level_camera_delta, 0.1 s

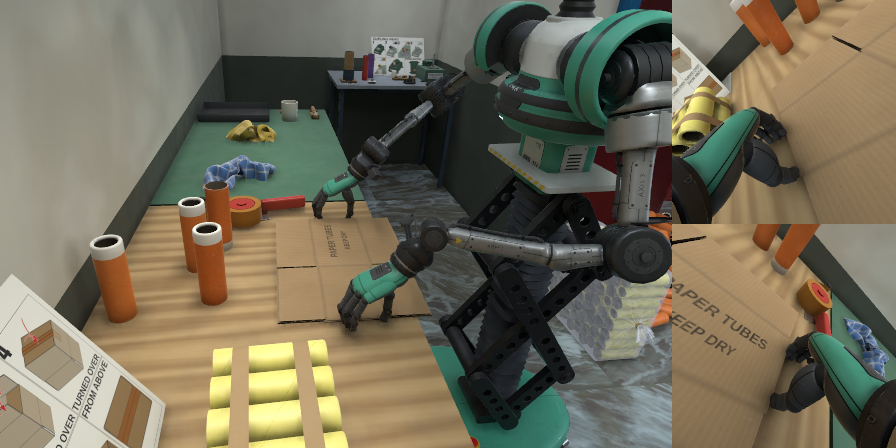R 18 584 1149, 0 100 2, -99 0 -11, 64, tips 13 10 124, 16 90 125, 4 88 125, -12 92 122, -28 93 108. L 83 583 713, -1 100 0, 99 1 14, 53, tips 14 -13 125, 18 -81 125, 4 -81 125, -12 -81 122, -28 -82 110. Base. Camera 599, 2 47 88, 100 -4 0

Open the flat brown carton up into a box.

R502503488499498500501t502498500i505498500m500501500r500500500l500500500 L500503509513502501498t501499499i505503500m500499500r500500500 B500500500
